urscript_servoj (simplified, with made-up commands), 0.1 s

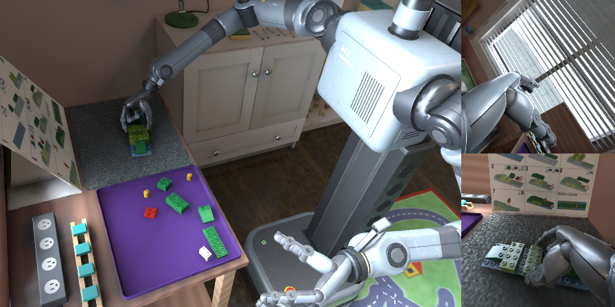R joints 31 75 -59 79 113 -20 11, 589 -421 22, 5 53 -85, 97 -22 -8, 38, tips 18 9 124, 27 82 125, 6 45 64, -14 43 57. L joints -31 32 1 130 -24 -11 149, 495 322 297, 78 -62 3, -62 -78 8, 96, tips 17 13 122, 29 -106 123, 6 -107 125, -18 -107 121. Torso joints 647. Base. Camera 732 543 849, -34 -63 -70, -92 38 10
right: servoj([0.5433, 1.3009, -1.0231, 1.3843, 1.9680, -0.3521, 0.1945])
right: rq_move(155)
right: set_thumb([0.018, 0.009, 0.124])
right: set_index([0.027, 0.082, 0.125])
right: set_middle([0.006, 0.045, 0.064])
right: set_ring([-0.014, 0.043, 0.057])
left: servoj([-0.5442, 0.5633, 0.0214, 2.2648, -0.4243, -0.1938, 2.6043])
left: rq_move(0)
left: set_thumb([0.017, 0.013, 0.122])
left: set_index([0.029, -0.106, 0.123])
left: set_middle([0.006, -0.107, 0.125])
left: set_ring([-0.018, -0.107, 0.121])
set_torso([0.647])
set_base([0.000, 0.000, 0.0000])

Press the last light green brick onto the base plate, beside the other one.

right: servoj([0.5321, 1.2689, -1.0231, 1.3464, 1.9701, -0.3596, 0.1710])
right: rq_move(195)
right: set_thumb([0.019, 0.043, 0.118])
right: set_index([0.024, 0.051, 0.118])
right: set_ring([-0.013, 0.043, 0.057])
left: servoj([-0.5351, 0.5698, 0.0149, 2.2655, -0.4242, -0.2069, 2.6048])
set_torso([0.646])
set_base([0.000, 0.000, -0.0003])
